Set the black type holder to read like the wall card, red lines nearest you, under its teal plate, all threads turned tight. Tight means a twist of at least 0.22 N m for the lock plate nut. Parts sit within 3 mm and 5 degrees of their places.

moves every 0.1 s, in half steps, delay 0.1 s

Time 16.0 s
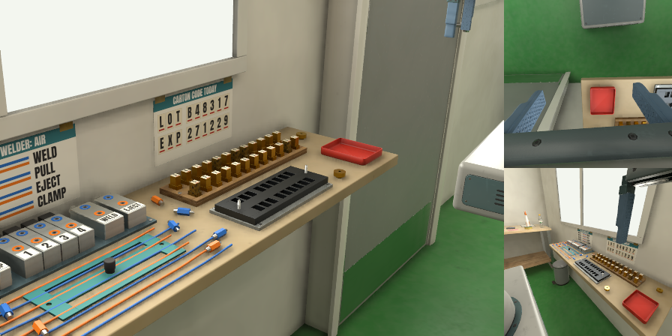C521 R614558616500600501446501416110e652460546

hold
B500500503
B500500510
B500500522
B500500534
B500500545
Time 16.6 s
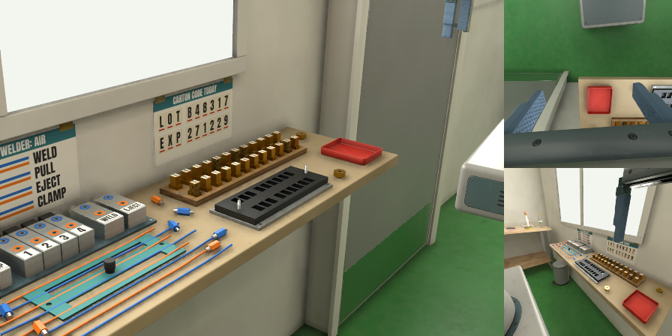C521 R611558614500600501450501414110e652460546

B500500553
R498500498 B500500561
B500500568
B500500575
B500500580
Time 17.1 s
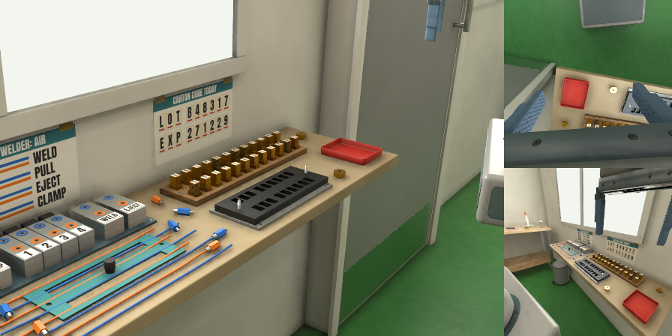C521 R596558603500600501468501405110e650460545

B500500584
B500500586
B500500586
B500500584
B500500582
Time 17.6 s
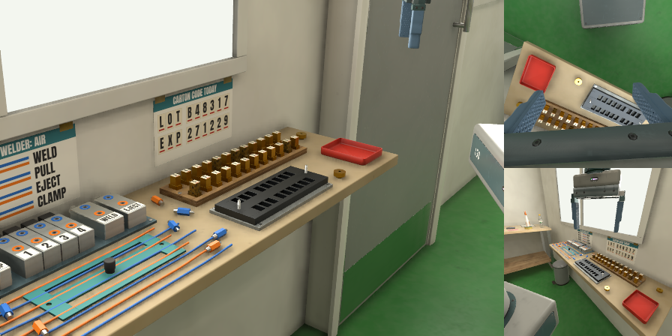C521 R579558583500600501498501400110e648460543

B500500578
B500500572
B500500565
B500500557
B500500548
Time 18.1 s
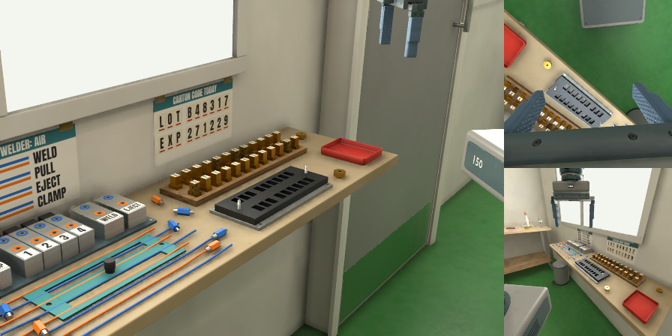C521 R569558561500600501523501403110e646460540

B500500538
R500500502 B500500527
B500500516
R500500502 B502500507
B512500507
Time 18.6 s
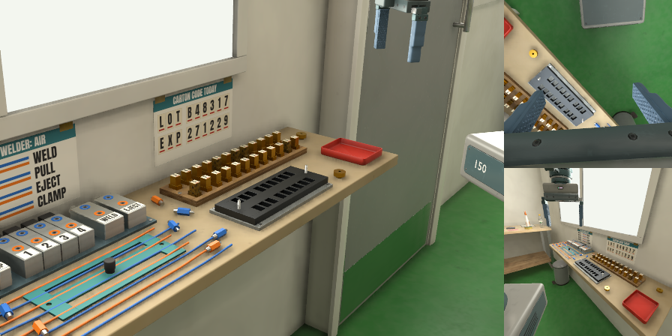C521 R567558552500600501534501406110e645460539

B528500514
B543501523
B551501528
B551501527
B543501522
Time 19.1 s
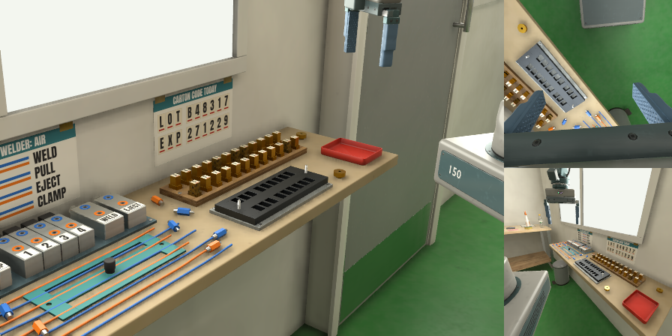C521 R549558540500600501540501408110e631460533

B529501515
hold
R505498503
hold
hold
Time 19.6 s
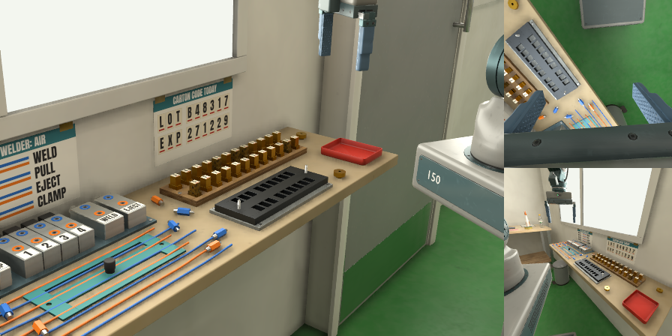C521 R540558532500600501543501410110e619460527

hold
hold
R497512523500522500500
R489526547500544500490
R484538571500558500500
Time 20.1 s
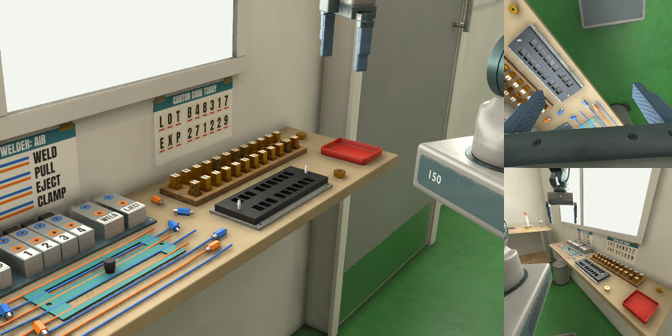C521 R540559535500600501534501406110e619460527

R482542581500562500489
R481546588500566500500
R480548590500570500490
R480548592500574500500
R481548594500576502490
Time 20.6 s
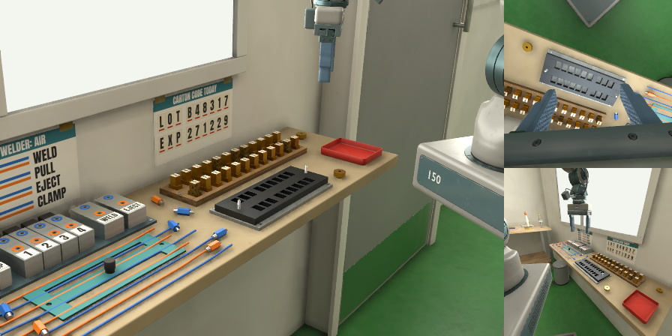C521 R536571557500600500477500403079e600461519

R481548594502576502500
R480548592502578500489
R478548590500578500500
R480548592500578500490
R480548592500578500500
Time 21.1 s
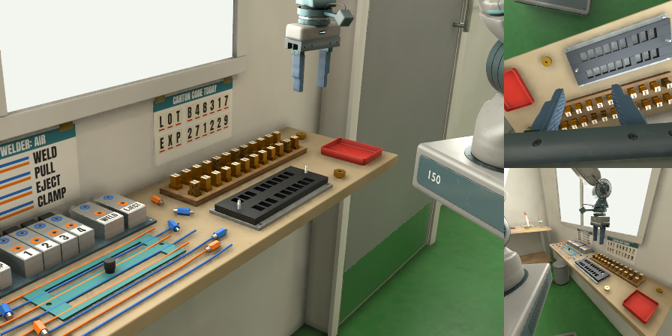C521 R531584581500600500420500440048e571471519

R480548592500578500490
R480548592502578502500
R481548594502576502491e426576548
R482546591500572500500
R480548592500568500500
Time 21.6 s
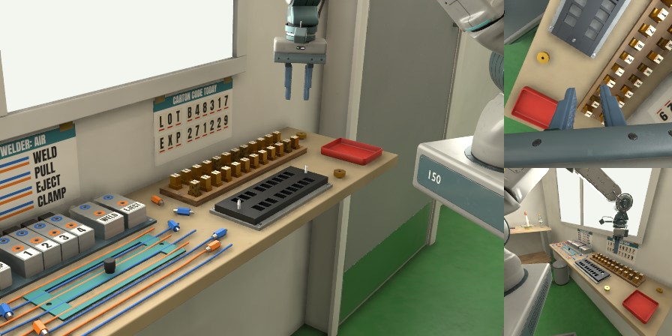C521 R526596605500600500400500505029e549489531

R480548592502564502500
R480550590502560502500
R479552588500550500500
R479554588500538500500
R478556584502522502500
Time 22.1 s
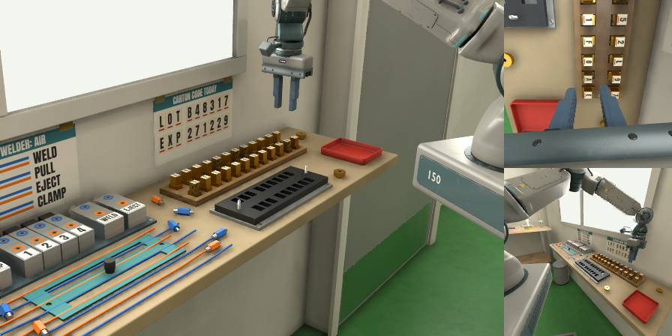C521 R521610628501600499416501554029e538510548

R478556574502508502500
R481554557
R485546538
R491526518
hold
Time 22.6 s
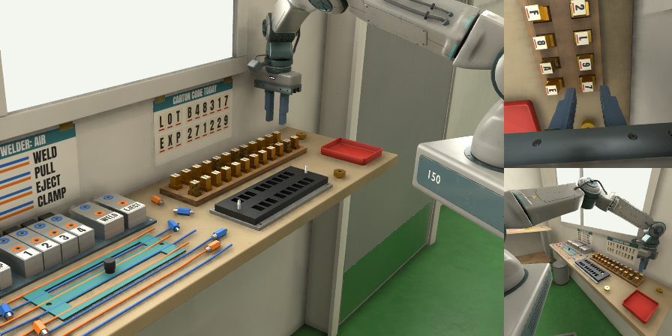C521 R517623643500600500420500560029e538527564

hold
hold
hold
hold
R502508498500498500500e495508497
R504516497
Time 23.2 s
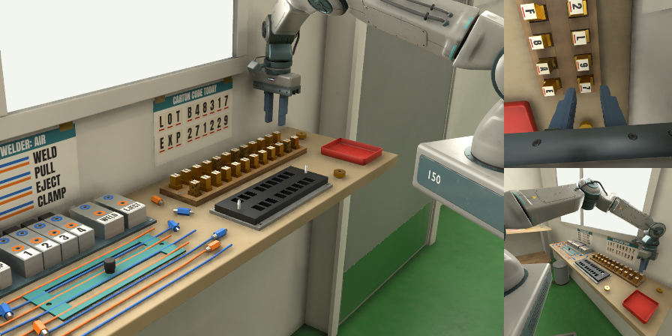C521 R517623643500600500419500559029e538528565

R504530497500498500500
R502538500
R502536500
R500524500
R500512500
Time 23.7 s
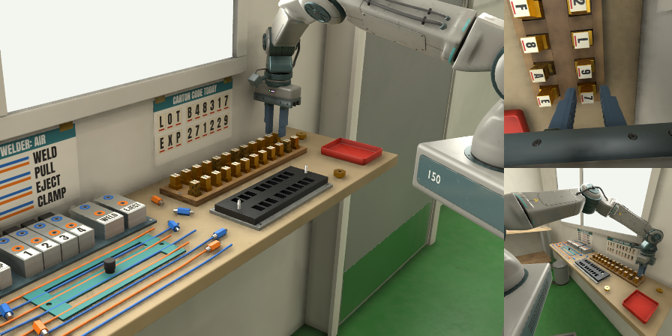C521 R517631642500600500419500558029e537533565

hold
hold
R500500500500500500471
hold
hold
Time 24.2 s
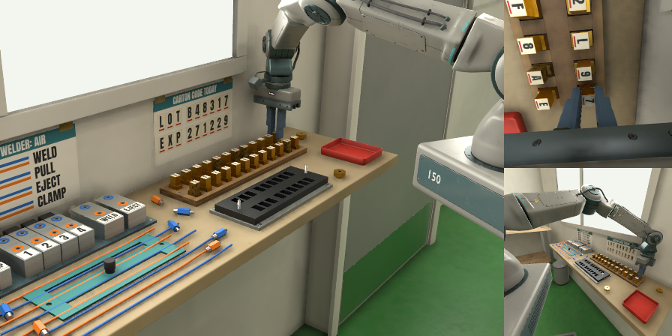C521 R517632642500600500419500558015e537534566

hold
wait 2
R502468500
R503438495
R504434469
R506456431
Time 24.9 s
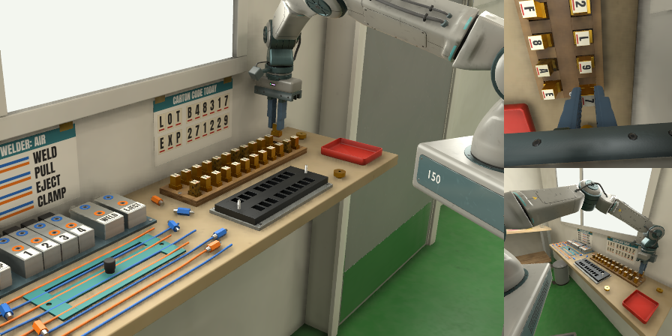C521 R518624642500600501419499558015e537529564

R509478396e484438413
R513490375e485440399
R515500364e491444396
R515502362e500446400
R515504362e507448405
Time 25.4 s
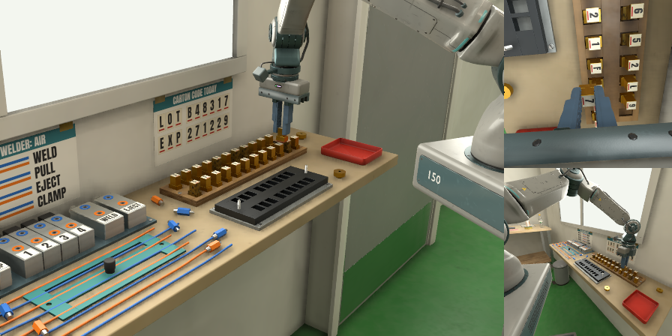C521 R520621613500600501419499558015e535514543

R516504368e510456410
R513506395
R508508429498502500500
R503506465
hold
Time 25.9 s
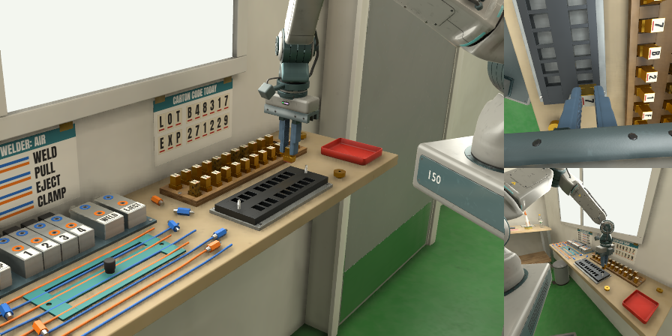C521 R523622587499600500419499559015e537504523

hold
R500500500
R500504500
R500518500
R500532500500498500500
R500538500
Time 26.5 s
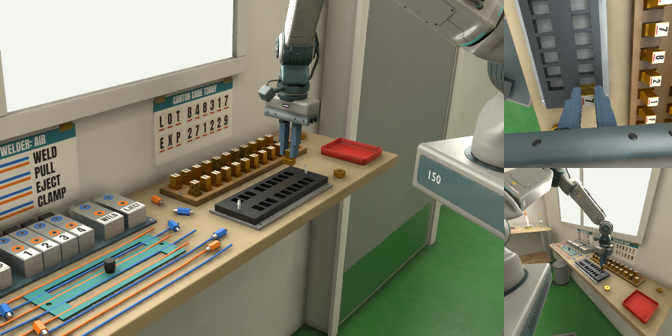C521 R523624586499600500419500559015e536504523

R502534500
R502526500
R500520500
hold
R500504500
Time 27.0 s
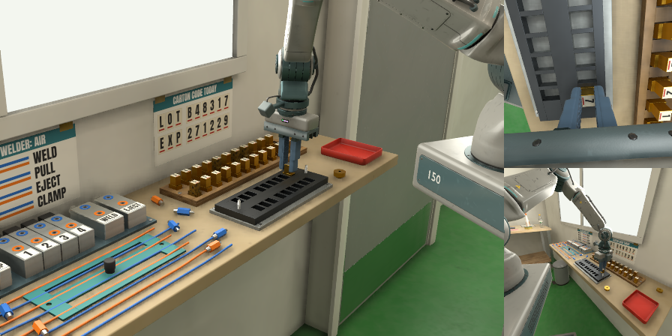C521 R523632586499600500419500558015e534509526

hold
R500500500
R500500500500500500514
hold
hold
hold
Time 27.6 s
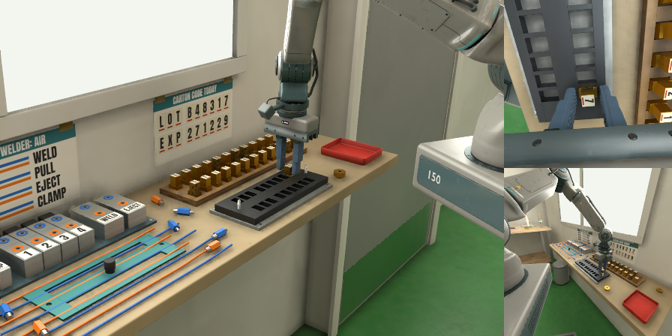C521 R523632586499600500419499558029e534509526

R500496500
R500472500
R497448505
R484450524
R465468548
R446490576e479544535
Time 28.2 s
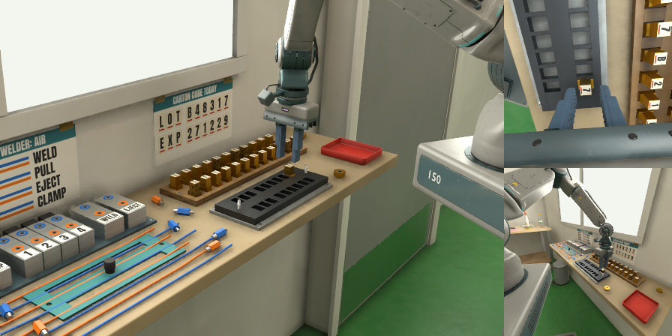C521 R522624588499600500419499558029e536505525

R437504589
R446512576
R462514553500502500500
R481508526
R494504509
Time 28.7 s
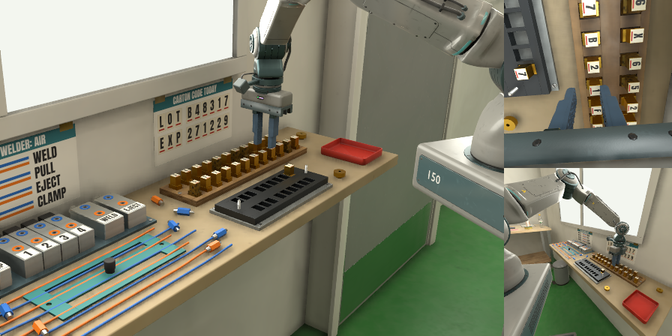C521 R509625606500600500419500559029e531517536

hold
hold
R500518498
R498534498502498500500
R500536500
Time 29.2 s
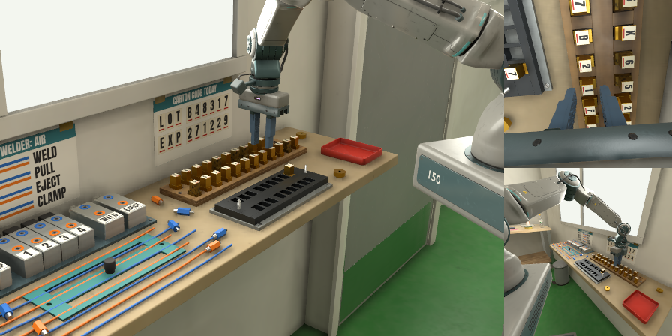C521 R508626607500600500419500559029e531518537

R500526502
hold
hold
R500500500
R500500500500500500471
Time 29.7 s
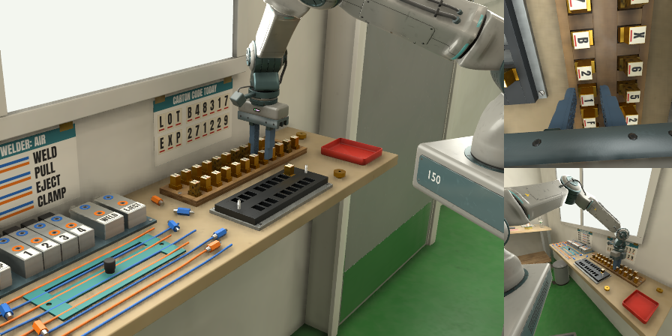C521 R508632607500600500419500558029e530522538

hold
hold
hold
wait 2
R500474500
R503450495
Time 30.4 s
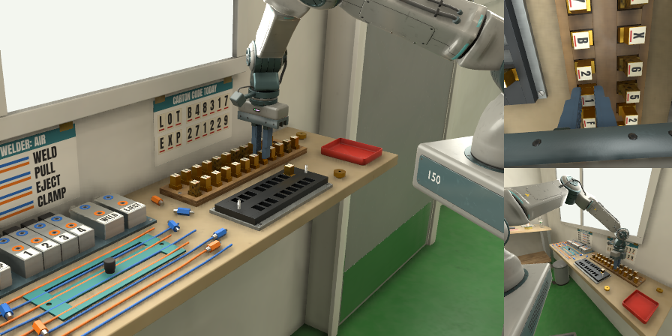C521 R508632607500600501419500558015e530522538

R514444471
R531460441
R543480412e517446433
R552496397e520450429
R547508409e517464443
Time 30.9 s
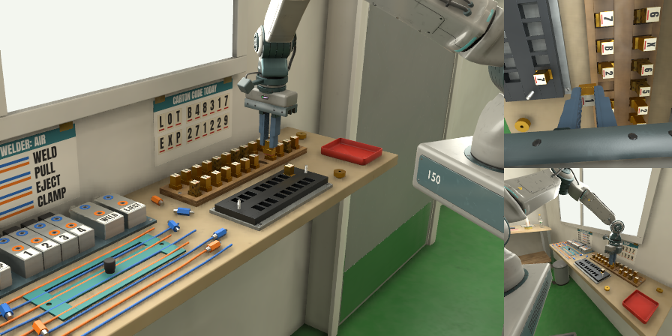C521 R513622597500600501419499558015e534510528

R534510436e513478465
R516506470e505490483
R506502491
hold
R500500500
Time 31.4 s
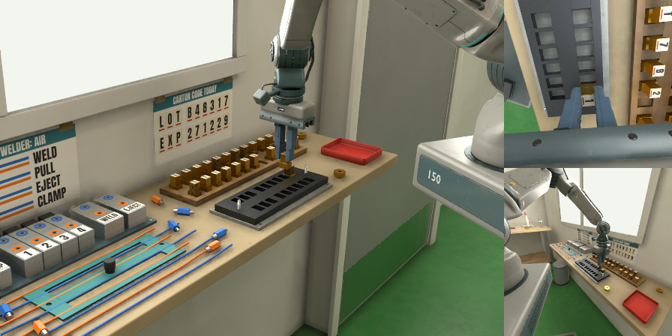C521 R520624583500600501419500558015e536504520

R498502500
R497512496
R497526495498500502500
R497532496
R500532498
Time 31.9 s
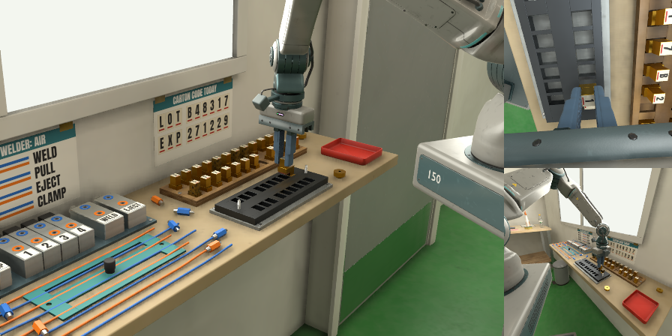C521 R520627582499600500419499558015e535506520

R500526500
R500520500
R500510500
hold
hold
R500502500500500500514
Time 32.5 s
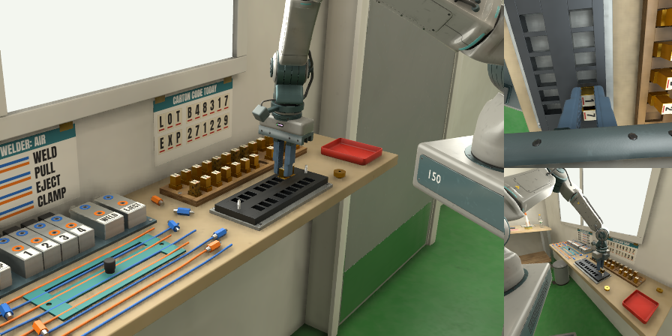C521 R520632582499600500419499558015e534509523

hold
R500502500
hold
R500486500
R500458500
